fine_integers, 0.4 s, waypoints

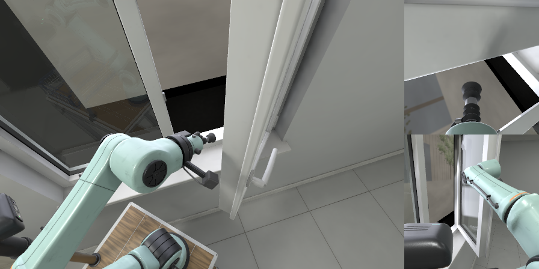R 531 -124 1550, 82 -27 -50, -53 -5 -85, 40. Camera 282 -258 1987, 47 30 -83, 48 -88 -5
53149,-12410,154991,-15853,17501,-11810,4000

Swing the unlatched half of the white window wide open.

53841,-17556,155049,-15833,17480,-11830,4000
